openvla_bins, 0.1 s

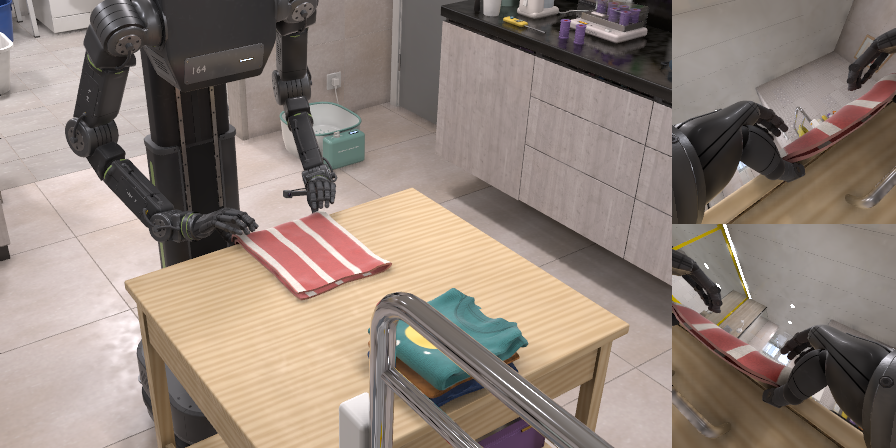R -191 28 1849, 82 55 -15, 36 -70 -62, 55, tips 13 7 105, 18 74 105, 3 74 105, -10 71 102, -22 70 93. L -44 -24 1932, 6 80 -59, -2 59 80, 51, tips 13 -8 105, 18 -71 105, 3 -73 105, -11 -70 102, -22 -71 92. Base. Camera 1776, -1 -87 -50

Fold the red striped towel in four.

128 127 128 128 128 128 149 128 131 128 128 126 128 128 127 128 128 127 128 128 127 128 128 128 128 128 128 128 149 128 124 128 128 130 128 128 130 128 128 131 128 128 130 128 128 128 128
